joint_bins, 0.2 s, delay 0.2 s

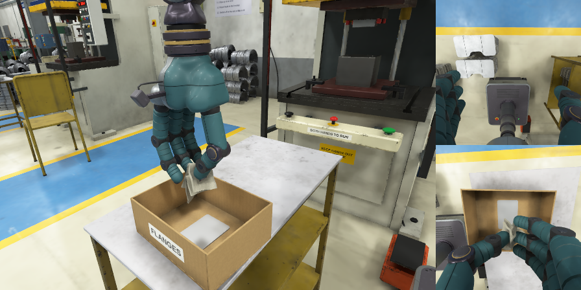R joints 30 41 -30 97 14 30 31, 459 -714 901, 0 0 -100, -5 -100 0, 3, tips 0 -11 228, 37 23 235, 0 21 232, -37 23 234. L joints -38 50 -29 101 4 38 105, 653 -5 1032, 0 0 -100, 0 -100 0, 202, tips 0 120 232, 37 -117 234, 0 -117 234, -37 -117 234. Torso joints 222. Camera 813 -346 1169, -70 -60 -39, -64 77 -4

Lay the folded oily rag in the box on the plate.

134 138 133 124 131 122 125 0 128 128 128 128 128 128 128 128 128 128 128 128 128 128 128 128 128 128 128 255 128 128 128 128 128 128 128 128 128 128 128 128 128
